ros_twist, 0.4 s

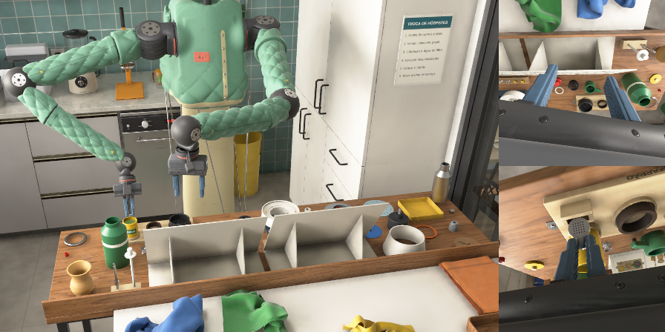R 454 -410 880, 53 -2 -85, 2 100 -1, 12. L 918 -211 1233, 0 0 -100, -27 -96 0, 64. Base. Camera 2303 -352 2081, -85 20 -48, 23 97 1

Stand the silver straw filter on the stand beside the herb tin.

right_twist: {linear: {x: 0.002, y: 0.001, z: -0.002}, angular: {x: 0.01, y: -0.04, z: 0.00}}
right_gripper: {position: 0.007}
left_twist: {linear: {x: 0.000, y: 0.000, z: 0.000}, angular: {x: 0.00, y: 0.00, z: 0.00}}
left_gripper: {position: 0.064}
cmd_vel: {linear: {x: 0.000, y: 0.000}, angular: {z: 0.000}}
